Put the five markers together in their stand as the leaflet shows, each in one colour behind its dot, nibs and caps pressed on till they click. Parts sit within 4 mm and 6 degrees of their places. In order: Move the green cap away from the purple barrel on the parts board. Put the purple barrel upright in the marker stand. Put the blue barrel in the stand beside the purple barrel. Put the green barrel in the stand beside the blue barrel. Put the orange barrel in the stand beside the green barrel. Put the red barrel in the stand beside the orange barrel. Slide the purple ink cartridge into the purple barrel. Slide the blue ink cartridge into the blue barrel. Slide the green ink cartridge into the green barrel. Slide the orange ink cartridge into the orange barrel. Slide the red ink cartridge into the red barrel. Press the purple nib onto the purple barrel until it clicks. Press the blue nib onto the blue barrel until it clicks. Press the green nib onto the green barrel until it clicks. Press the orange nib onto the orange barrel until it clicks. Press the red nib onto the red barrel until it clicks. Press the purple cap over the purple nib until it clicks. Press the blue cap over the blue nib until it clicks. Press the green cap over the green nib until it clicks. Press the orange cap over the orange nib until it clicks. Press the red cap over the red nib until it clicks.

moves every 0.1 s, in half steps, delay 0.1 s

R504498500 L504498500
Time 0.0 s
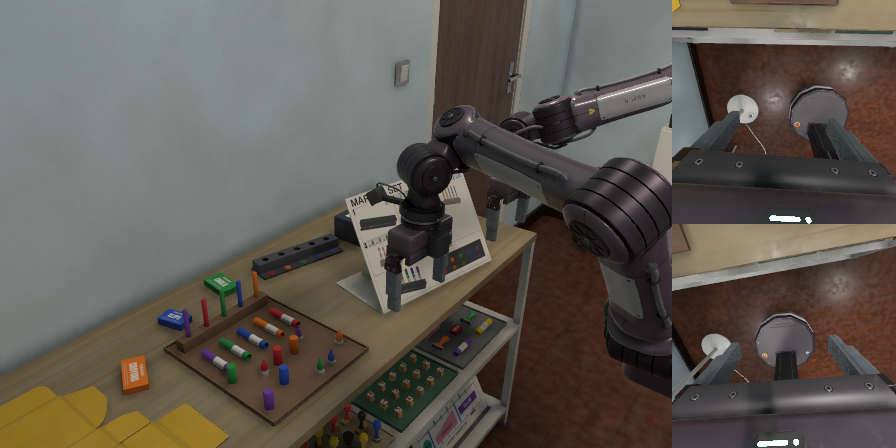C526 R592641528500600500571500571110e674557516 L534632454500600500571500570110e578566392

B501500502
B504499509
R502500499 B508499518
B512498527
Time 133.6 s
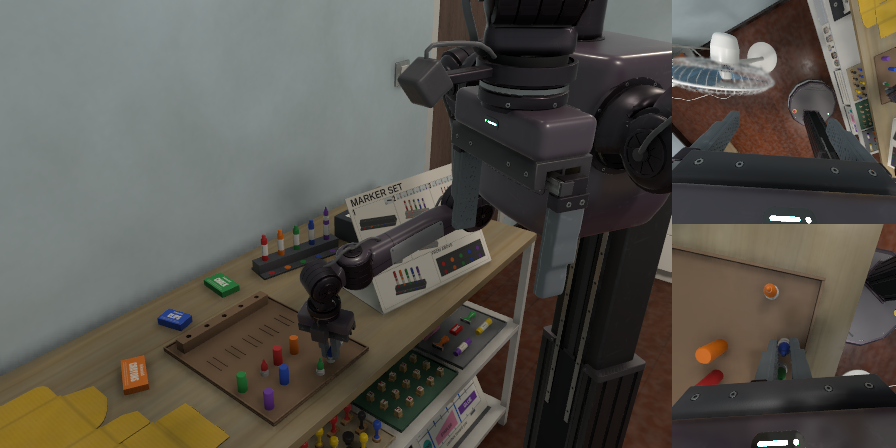C526 R497701505508598518591500458013e573628533 L534559357500600500467500594110e609493370

R457452584499506499500
R450456606499508499500
R451460616500508500500
R455462621501508501500
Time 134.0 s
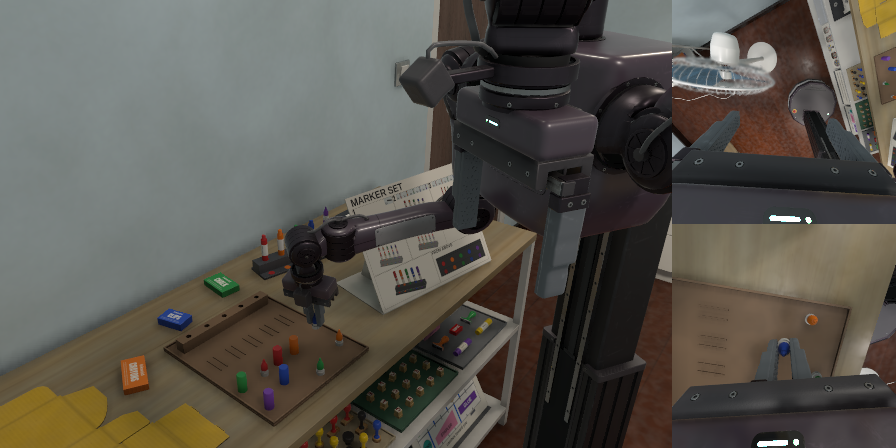C526 R487691527510598516588499453013e570628531 L534559357500600500467500594110e609493370

R459462622501510501500
R466462624503510500500
R473466626503510500500e453498507
R479466626500510500500e451496511
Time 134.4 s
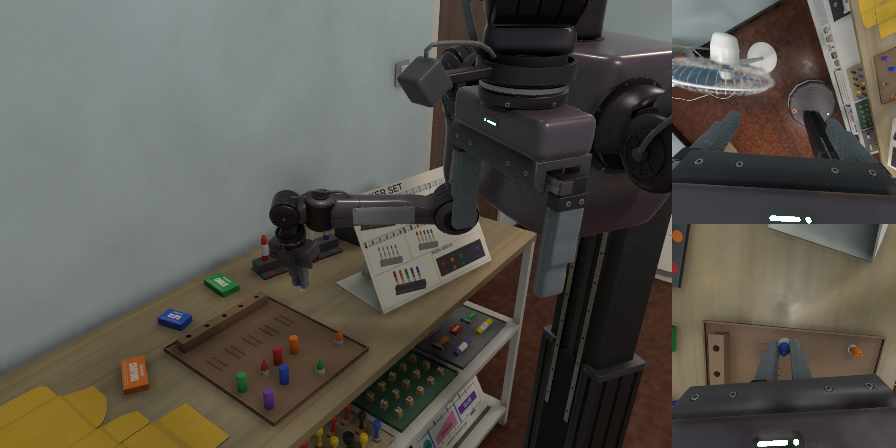C526 R479684550511598517585500448013e565629531 L534559357500600500467500594110e609493370

R486468628500510500500e453492523
R491468628501508501500
R497468629501508501500
R506470629500510500500
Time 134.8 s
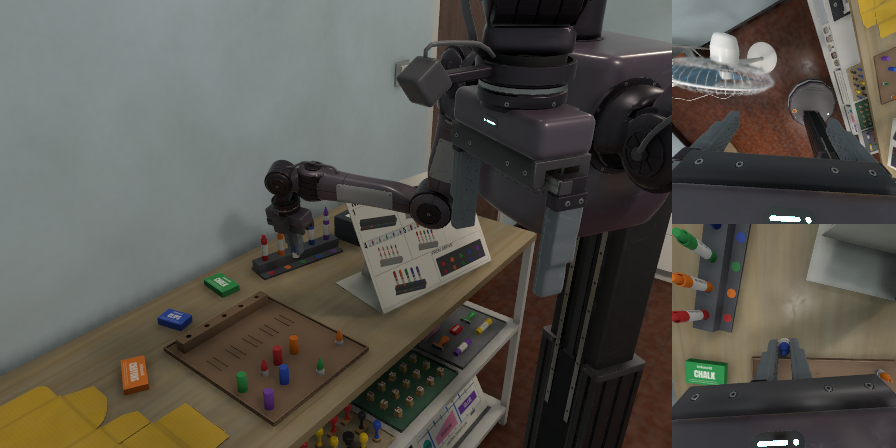C526 R476677582512598515581500441013e552626538 L534559357500600500467500594110e609493370

R511474630501510499500
R518476628503510500500
R523478627501510501500
R527484623501508501500
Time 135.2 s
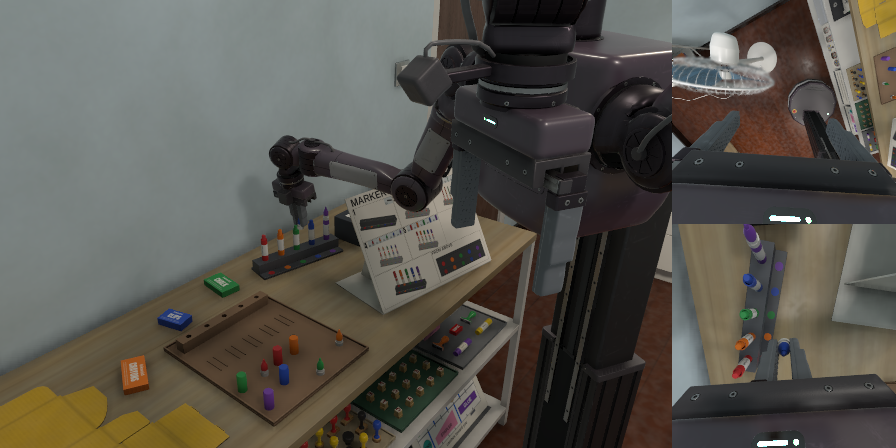C526 R479672611513598514576499435013e545620550 L534559358500600500467500594110e609493370

R531492612501508501500
R525508579
R516520542503502500500
R508516515
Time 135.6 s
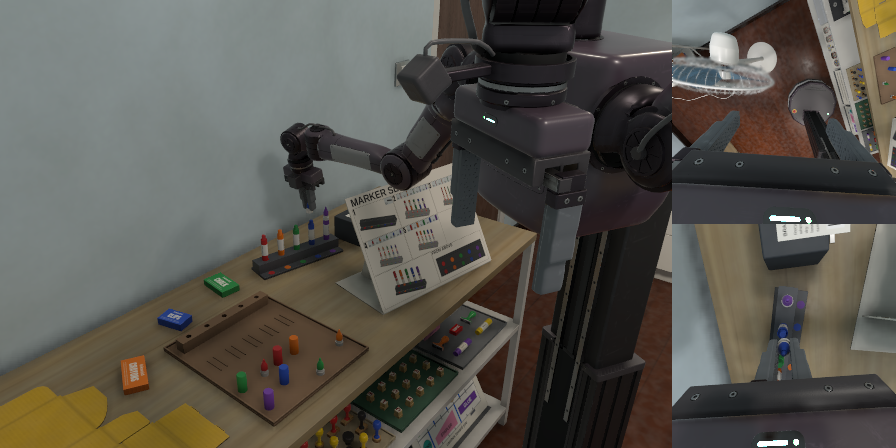C526 R484674629513598513573499432013e541614559 L534559358500600500467500594110e609493370

R504504502
hold
hold
hold
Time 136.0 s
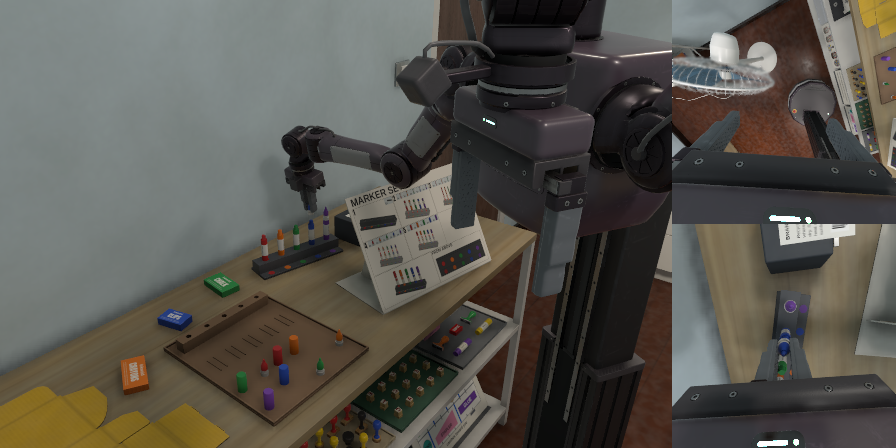C526 R484674630513598514573500432013e542614559 L534559357500600500467500594110e609493370

hold
hold
R503496497
hold
